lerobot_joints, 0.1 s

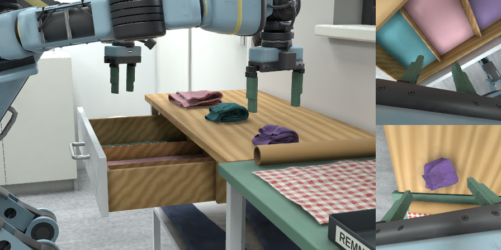R joints 137 46 -101 64 98 -92 -90, 634 -410 877, 0 0 -100, 96 29 0, 110. L joints 121 26 -79 124 95 -98 51, 376 64 850, -5 -3 -100, -73 -68 5, 57. Torso joints 285. Base. Camera 166 -1428 1085, 25 94 -22, 97 -26 0
{"right_j1.pos": 137.2, "right_j2.pos": 46.1, "right_j3.pos": -100.9, "right_j4.pos": 63.7, "right_j5.pos": 98.5, "right_j6.pos": -92.2, "right_j7.pos": -89.7, "right_grip.pos": 100, "left_j1.pos": 120.9, "left_j2.pos": 26.3, "left_j3.pos": -79.0, "left_j4.pos": 123.7, "left_j5.pos": 95.2, "left_j6.pos": -97.8, "left_j7.pos": 50.7, "left_grip.pos": 52, "t1.pos": 284.8, "forward.pos": 0.0, "left.pos": 0.0, "turn_left.pos": 0.0}

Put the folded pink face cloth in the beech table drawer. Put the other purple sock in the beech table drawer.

{"right_j1.pos": 137.2, "right_j2.pos": 46.1, "right_j3.pos": -100.9, "right_j4.pos": 64.0, "right_j5.pos": 98.4, "right_j6.pos": -92.1, "right_j7.pos": -89.4, "right_grip.pos": 100, "left_j1.pos": 122.3, "left_j2.pos": 29.3, "left_j3.pos": -78.1, "left_j4.pos": 117.1, "left_j5.pos": 94.7, "left_j6.pos": -99.3, "left_j7.pos": 55.0, "left_grip.pos": 57, "t1.pos": 284.8, "forward.pos": 0.0, "left.pos": 0.0, "turn_left.pos": 0.0}
